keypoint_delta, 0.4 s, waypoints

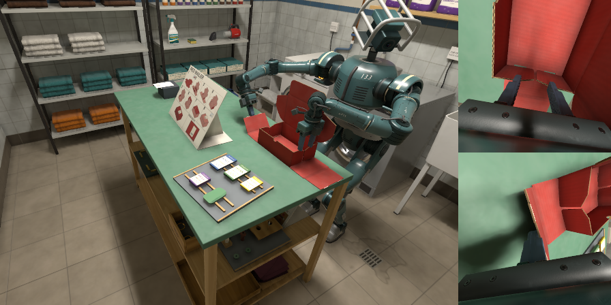R 152 643 1257, 30 82 -49, 38 -57 -72, 0. L 354 609 948, -1 100 0, 85 1 53, 51. Base. Camera 697, 2 57 82, 100 -4 0

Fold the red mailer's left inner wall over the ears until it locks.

R492549510527458453521450459 L499514499507500503499501498 B500499500
